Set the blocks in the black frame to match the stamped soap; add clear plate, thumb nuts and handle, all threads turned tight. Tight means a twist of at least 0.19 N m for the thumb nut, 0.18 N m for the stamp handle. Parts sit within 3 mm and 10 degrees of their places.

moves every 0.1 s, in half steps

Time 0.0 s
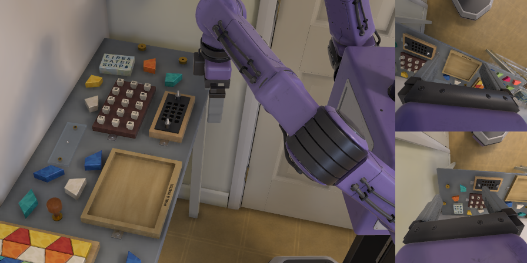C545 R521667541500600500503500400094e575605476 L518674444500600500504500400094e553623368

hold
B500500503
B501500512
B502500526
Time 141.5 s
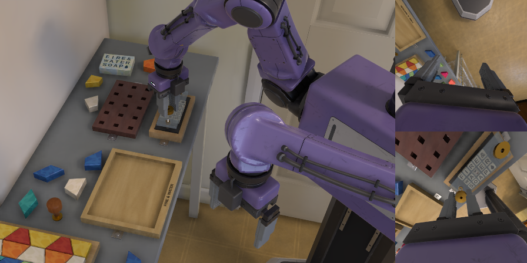C545 R493720487500600500576500564026e531607441 L527674369500600500568500427094e604623334

R500512500500572500500
R499520498500582500500e473522478
R500524500502566499500
R498520501502538499500
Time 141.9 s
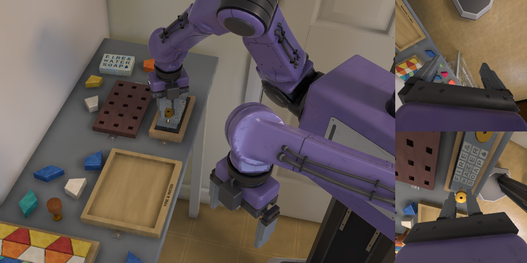C545 R492723487500600500597500526026e528610437 L527674369500600500568500427094e604623334

R500516500
R500512500
R502510499
R500508500
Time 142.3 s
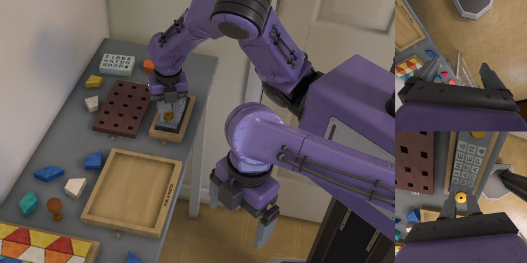C545 R492726487501600500598499520026e525611438 L527674369500600500568500427094e604623334

R500508500
R500508500
hold
hold
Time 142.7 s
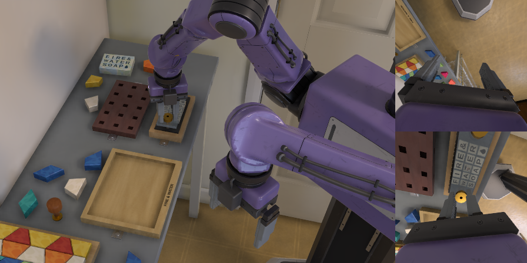C545 R492727487500600501598500520026e525611438 L527674369500600500568500427094e604623334

hold
hold
R502502499499546498500
R502502499499594498500e487520473
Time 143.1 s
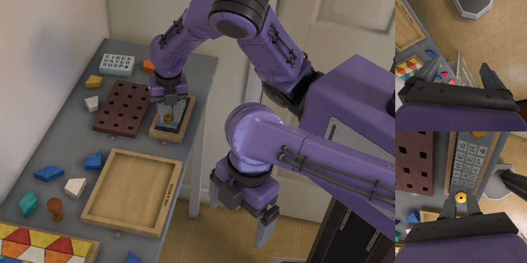C545 R492727487500600501599500515026e525611438 L527674369500600500568500427094e604623334

R502502499499630498500
R500502500499638498500e484528463
R500502500500640500500
R500502500500640500500e486526469
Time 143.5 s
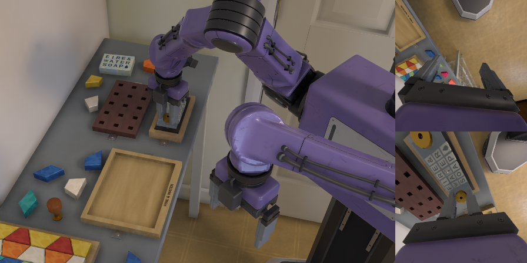C545 R492727487500600500580500440026e523616432 L527674369500600500568500427094e604623334

R500502500500642500500
R500502500500640500500e487524475
R500502500500642500500
R500502500500640500500e491522478
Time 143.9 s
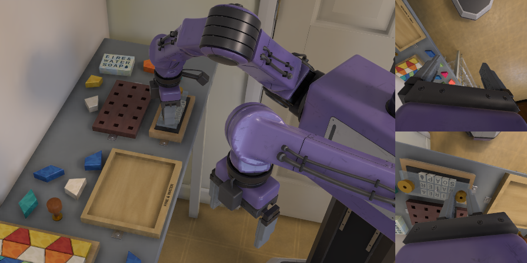C545 R492727487500600500508500400026e521619428 L527674369500600500568500427094e604623334

R500502500502640499500
R500502500502640499500e493518481
R500502500502640499500
R500502500502640499500e495516485
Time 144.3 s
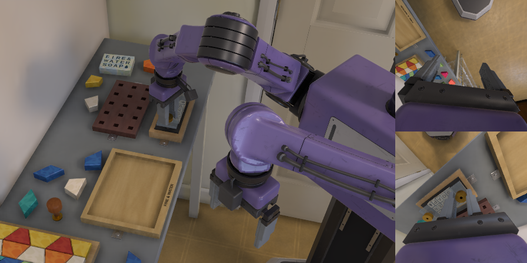C545 R492727486500600500430500428026e520622425 L527674369500600500568500427094e604622334

R500502500502640499500
R501502502502640499500e495518485
R501502502502640499500
R501502502502640499500e495516487
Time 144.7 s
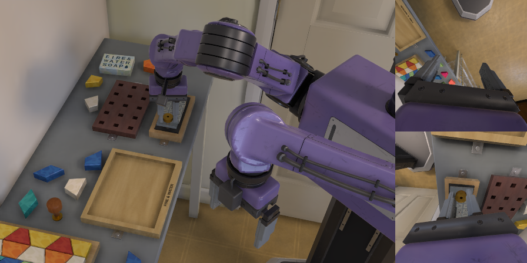C545 R492727486500600500400500505026e519624423 L527674369500600500568500427094e604623334

R501502502502640499500
R501502502501640497500e494514487
R501502502501640497500
R501502502501640497500e495512489
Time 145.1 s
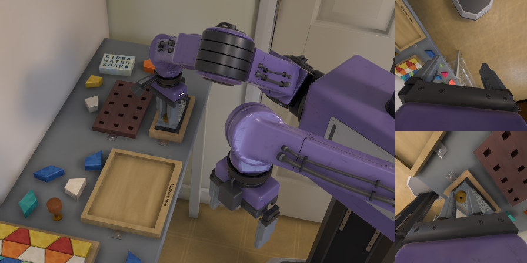C545 R492727487500600500438500578026e519626422 L527674369500600500568500427094e604623334

R501502502501640497500
R503502501501638497500e497510490
R502502499501638497500
R502502499501632497500e496510493
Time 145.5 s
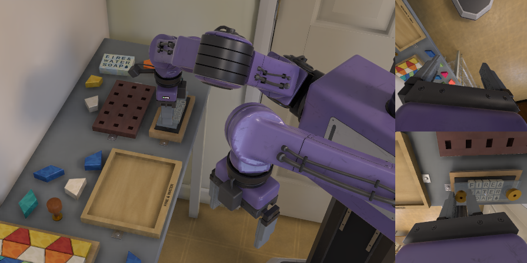C545 R492727487500600500517500599026e519627421 L527674369500600500568500427094e604623334

R502502499499594498500
hold
R502502499499514498500
hold
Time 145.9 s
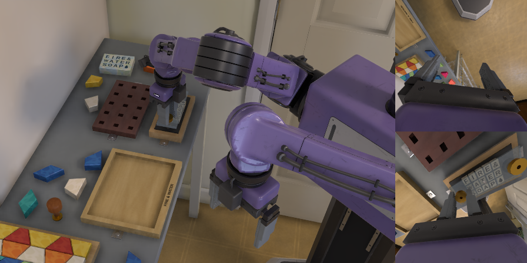C545 R492727487500600500555500583026e518628421 L527674369500600500568500427094e604623334

hold
R502502499500498500510
R502502499500498500509
hold
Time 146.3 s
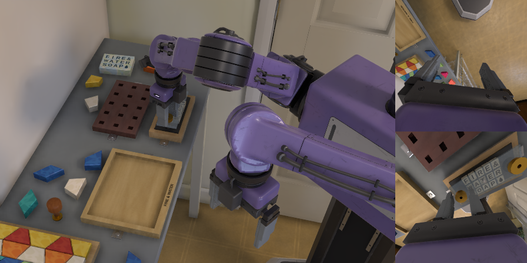C545 R492728487500600500555500583036e518628420 L527674369500600500568500427094e604623334

hold
R501498502499492498500
R501498502500454500500e498500501
R500500500500408500500
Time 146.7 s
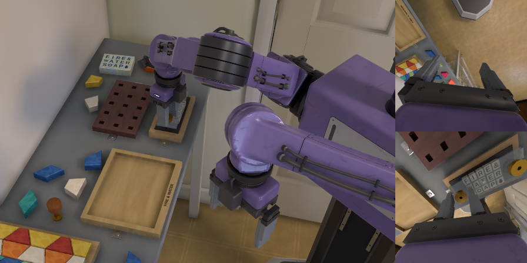C545 R492727487500600500549500587035e518627421 L527674369500600500568500427094e604623334

R500500500500374500500e501498502
R500500500500362500500
R500500500500360500500e502498504
R500500500500360500500
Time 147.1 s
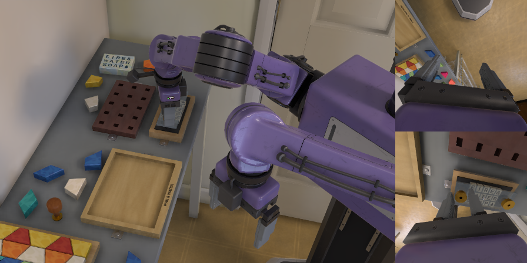C545 R492728487500600500473500596035e518627421 L527674369500600500568500427094e604623334

R502500499500360500500e502496504
R502500499499362498500
R500500500499362498500e500494504
R500500500500360500500e501492506
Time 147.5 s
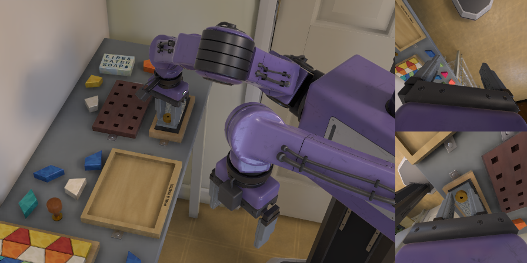C545 R492728487501600500410500544035e519625422 L527674369500600500568500427094e604623334

R500500500498360501500
R502500499498360501500e503490510
R500498500499360498500
R500498500500360500500e504492507
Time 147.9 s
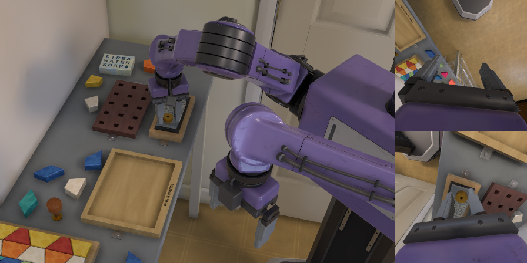C545 R493728487500600500408500461035e519624424 L527674369500600500568500427094e604623334

R500498500500360500500
R500500500500360500500e504488512
R500500500500360500500
R500500500500360500500e505488513
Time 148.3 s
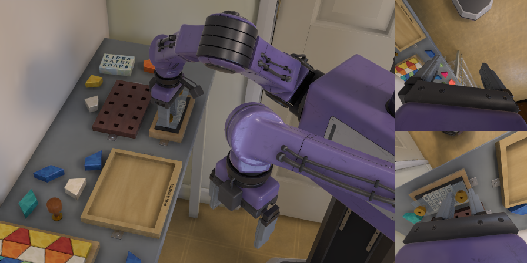C545 R492728487500600500468500405035e520621426 L527674369500600500568500427094e604622334

R500500500500362500500
R500500500500362500500e506486517
R500500500500360500500
R500500500500360500500e506482521
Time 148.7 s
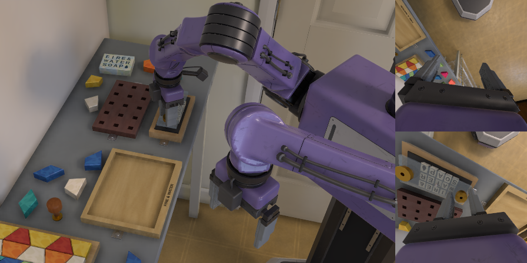C545 R492728487500600500549500413035e521618429 L527674369500600500568500427094e604623334

R502500499500360500500
R502500499500360500500e508480525
R500500500500360500500
R501500502500368500500
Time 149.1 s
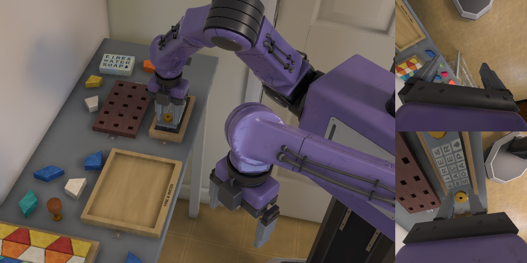C545 R492728487500600500598500480035e523614434 L527674369500600500568500427094e603622334

R501498502500408500500e509484522
R500498500
hold
R499500498500498500500
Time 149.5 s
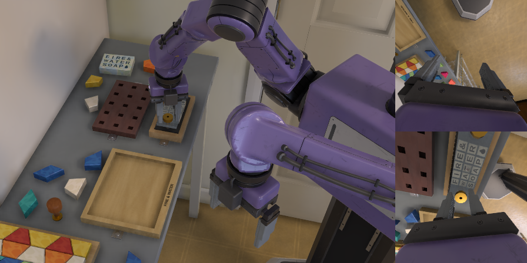C545 R492727487500600500598500520035e524612437 L527674369500600500568500427094e604622334

hold
hold
R501500502500500500485
hold
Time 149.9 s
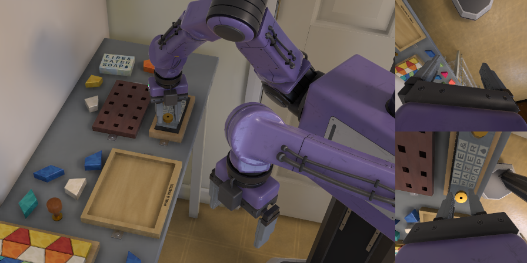C545 R492728487500600500598500520034e524612437 L527674369500600500568500427094e604622334

hold
hold
R502500499500508500500
R502500499500548500500
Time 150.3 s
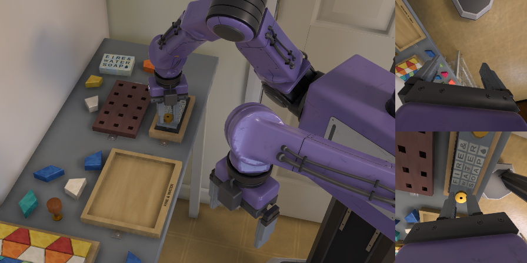C545 R492728487500600500598500520027e524612437 L527674369500600500568500427094e604622334

R502500499500592500500e491518473
R502500499502626499500
R502500499502636499500
R500500500502640499500e489526470
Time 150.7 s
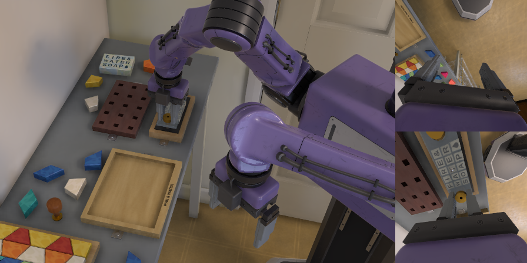C545 R492728487500600500590500457027e522615433 L527674369500600500568500427094e603622334

R500500500500640500500
R500500500502640499500e489526470
R500500500502638499500
R500500500502638499500e490522476
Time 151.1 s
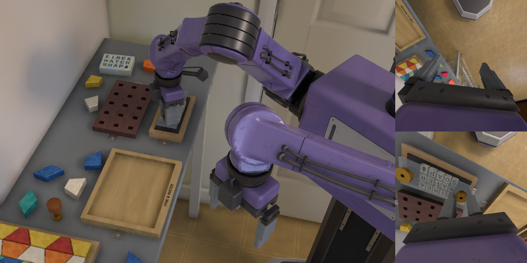C545 R492728487500600500528500404027e521619428 L527674369500600500568500427094e604622334

R500500500500640500500
R500500500502640499500e495520480
R500500500502640499500e495520482
R500500500502640499500
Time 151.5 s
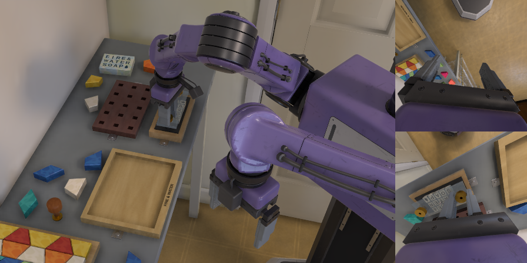C545 R492728486500600500447500415027e520622425 L527674369500600500568500427094e604623334

R501500502502640499500e495516485
R501500502502640499500
R501500502502640499500e495516487
R501500502502640499500
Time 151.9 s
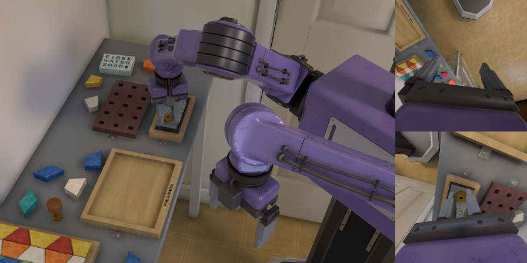C545 R492728486500600500401500484027e519624424 L527674369500600500568500427094e604623334

R501500502502640499500e495514487
R501500502502640499500
R501500502502640499500e496514491
R501500502501640497500
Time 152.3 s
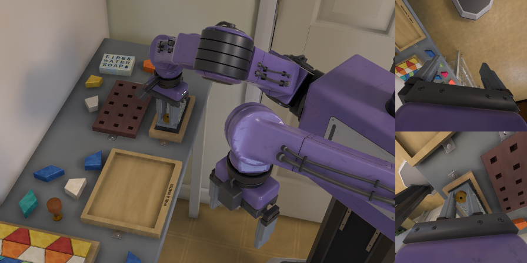C545 R492728487500600500423500563027e519626422 L527674369500600500568500427094e604622334

R503500501501638497500e497512490
R503500501500638500500
R503500501500640500500e498510492
R503500501500640500500
